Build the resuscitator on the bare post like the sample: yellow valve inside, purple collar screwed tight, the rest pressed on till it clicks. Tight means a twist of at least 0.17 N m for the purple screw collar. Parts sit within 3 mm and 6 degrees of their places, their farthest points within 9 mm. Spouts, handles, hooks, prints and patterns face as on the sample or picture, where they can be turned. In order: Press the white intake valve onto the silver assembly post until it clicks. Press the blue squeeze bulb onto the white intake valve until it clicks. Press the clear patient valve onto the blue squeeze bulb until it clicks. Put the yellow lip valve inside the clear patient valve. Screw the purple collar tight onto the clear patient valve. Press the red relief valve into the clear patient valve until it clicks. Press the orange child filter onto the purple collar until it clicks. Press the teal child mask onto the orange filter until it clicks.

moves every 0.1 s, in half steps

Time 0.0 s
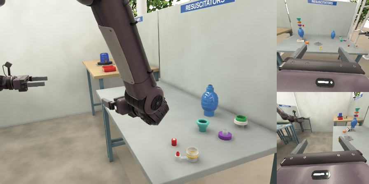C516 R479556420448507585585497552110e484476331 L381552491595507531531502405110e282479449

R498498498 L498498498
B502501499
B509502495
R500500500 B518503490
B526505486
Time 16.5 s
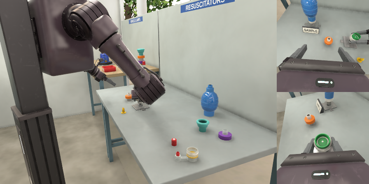C516 R496604549492559580600500510054e507550417 L452582581571564527536500407110e347484562

R500524496498500498500
R499532494494500499500
R499530494
R499536494494500501500
R499540494
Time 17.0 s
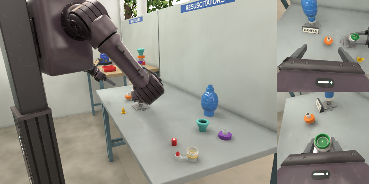C516 R496605549492559580600500510054e506550418 L452581580572564528536500407110e347485562

R499542494492500501500
R499542494
R499536494
hold
hold
R499526494494500499500
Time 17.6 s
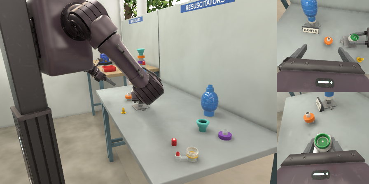C516 R496606549492559580600500510054e506550419 L452582580572564528536500407110e347485562

R499516494496500498500
R500506496498500500500
R500500496e494504499
R500496498
R500492498
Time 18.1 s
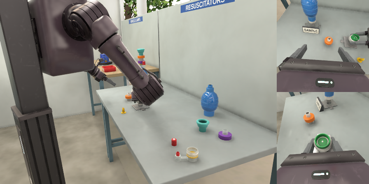C516 R496606549492559580600500510054e505551418 L452582581571564527536500407110e347484562

hold
hold
R500496498
R500498498500500500515
hold
hold
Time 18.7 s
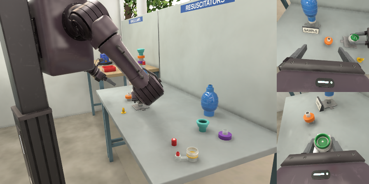C516 R496606549492560580599500510054e506551418 L452582581571564527536500407110e347484562

hold
hold
hold
hold
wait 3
R498500496
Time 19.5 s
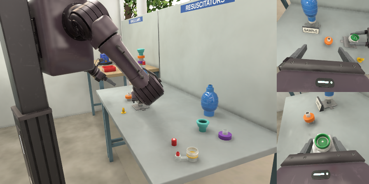C516 R496606549492560580600500510069e506551418 L452582581571564527536500407110e347484562

hold
hold
hold
R501474484
R503446468
R508432457502502500500
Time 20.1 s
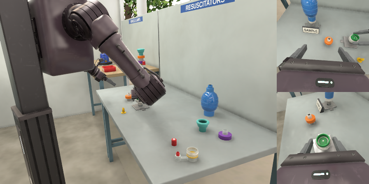C516 R497601545492560580600500510069e508549414 L452582581571564527536500407110e347484562

R514430451502504500489
R537444441500508500500
R562462432500514500500
R578472429500518500500
R582476427500520500500
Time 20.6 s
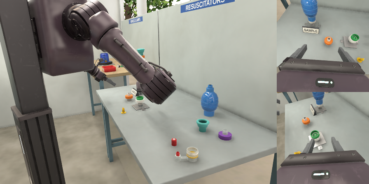C516 R510587529501560580600500499058e513542396 L452582581571564527536500407110e347484562

R582478427500520500500
R584478430500520500500
R589478436500520500500e504464449
R593476442500522500500
R598476449500522500500
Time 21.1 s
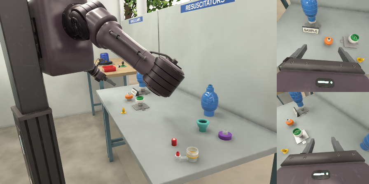C516 R534581510517560578598500479058e515530380 L452582581571564527536500407110e347484562

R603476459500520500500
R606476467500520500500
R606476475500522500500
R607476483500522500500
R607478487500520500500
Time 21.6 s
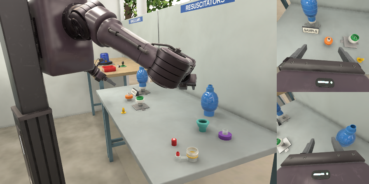C516 R564574502532560574592501460058e518525379 L452582581571564527536500407110e347484562

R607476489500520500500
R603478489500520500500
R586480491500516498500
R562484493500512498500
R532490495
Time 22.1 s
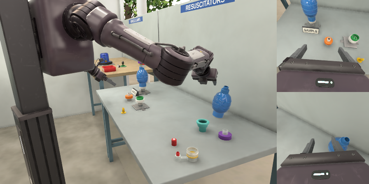C516 R589569500543560568584500446058e522525386 L452582581571564527536500407110e347484562

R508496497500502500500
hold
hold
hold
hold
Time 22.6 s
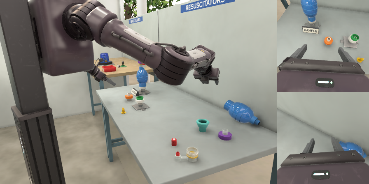C516 R590569500544560567584500445058e522525387 L452582581571564527536500407110e347484562

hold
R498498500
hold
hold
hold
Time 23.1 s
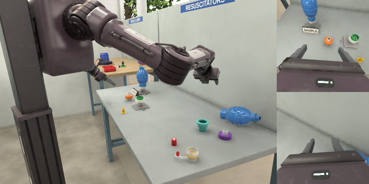C516 R590569500544560567584500445058e523525387 L452582581571564527536500407110e347484562

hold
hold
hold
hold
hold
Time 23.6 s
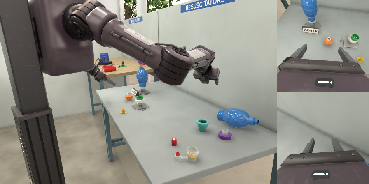C516 R590569500544560567584500445058e523525387 L452582581571564527536500407110e347484562

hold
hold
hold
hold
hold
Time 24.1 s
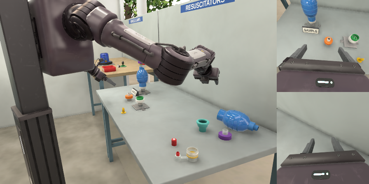C516 R590569500544560567584500445058e523525387 L452582581571564527536500407110e347484562

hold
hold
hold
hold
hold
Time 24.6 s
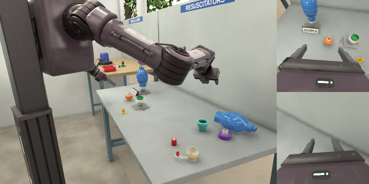C516 R590569500544560567584500445058e523525387 L452582581571564527536500407110e347484562

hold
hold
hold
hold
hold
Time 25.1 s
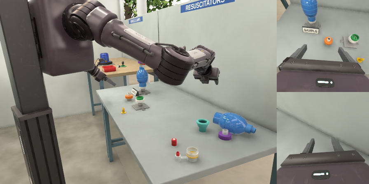C516 R590569500544560567584500445058e523525387 L452582581571564527536500407110e347484562

hold
hold
B500499501
B500493511
B499481527
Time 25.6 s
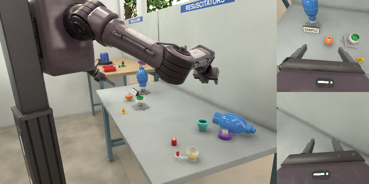C516 R590569503542560568585500447058e524525387 L450582580571564529538500408110e346484560

B499469543
B500460554
B500455562
B500454565
B500457561
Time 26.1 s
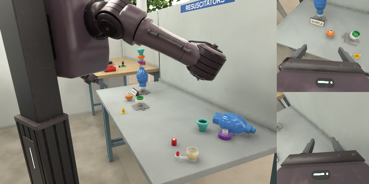C516 R589569523526560576595501468058e548525396 L435581567562564544558500418110e338484528

B500463553
B500472540
B500483525
hold
hold
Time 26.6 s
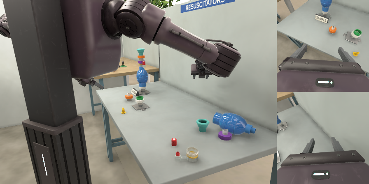C516 R587569534517560578597501478058e563525404 L429581561557564551566500425110e337484507

hold
hold
hold
hold
hold
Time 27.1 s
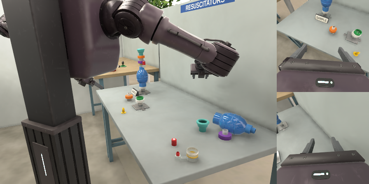C516 R587569534518560578597500478058e562525404 L429582561557564550566500425110e337484508

hold
hold
R499494484494508501508
R501490466488516503500
R500486452486524505500
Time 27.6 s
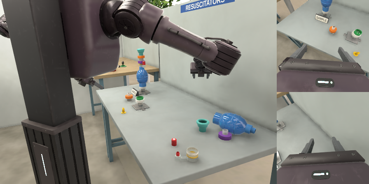C516 R587568529523565573595500469066e563524403 L429582561558564550566500425110e337484508

R499484446483528508500
R501482444481530508500
R499482444481530508500
R497484442483530510500
R497482442483530512500
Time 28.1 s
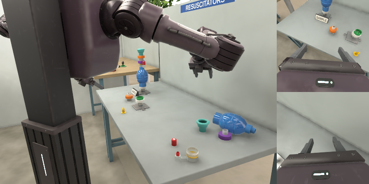C516 R587564513535578552583500444066e564521401 L429582561558564550566500425110e337484508

R499480442483530512500
R499482442483530514500e512478525
R498486448485526513500e516462523
R496488454487524513500e521442514
R496490456487524513500e525418508
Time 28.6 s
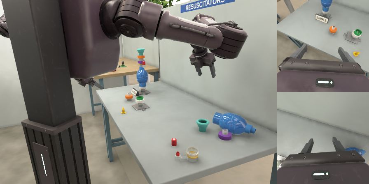C516 R586560500536588532566500425066e568512405 L429582561558564550566500425110e337484508

R500490452487524513500e520410504
R501492448489526515500e514418495
R503496444489530517500e508426497
R503500444489530517500e504436498 Le500502500
R505502445490530519500e500448496 Le500504500
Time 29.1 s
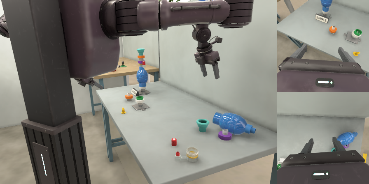C516 R587559486529595514543500410066e571490404 L429582561558564550566500425110e337484508

R505504445492530519500e497460494
R507506447492530519500e497470492
R507510447494530519500e497480490
R510512449496528520500e497490486
R512516451496528520500e499498484
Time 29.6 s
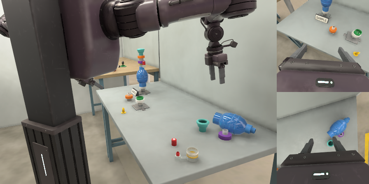C516 R589562472512599502515500401066e570483399 L429582561558564550566500425110e337483508

R512520453498530520500e497494488
R514524455498530520500e497492490
R516524456500530520500
R516526456502528520500
R518532456502528520500
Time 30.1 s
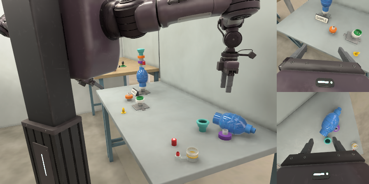C516 R594569459492600501487500401066e570484394 L429582561558564550566500425110e337483508

R520534458504530520500
R523536460506530518500
R525536460506530518500
R525536460506530520500
R525536462508530517500
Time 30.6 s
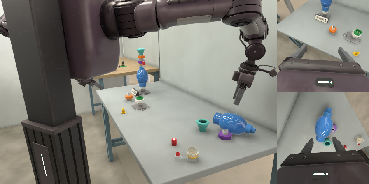C516 R601579448475596511458500409066e569488391 L429582561557564550566500425110e337483508

R525536464510528517500
R525536462512528517500
R525536464511530515500
R523534466511528513500
R520526472509522511500
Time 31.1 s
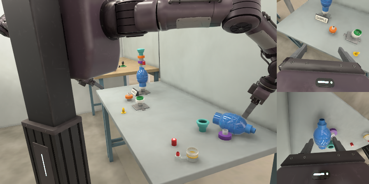C516 R608590439466590528436500423066e569492390 L429582561557564550566500425110e337483508

R512518479507516507500
R505508490504508504500
hold
hold
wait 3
R496498500
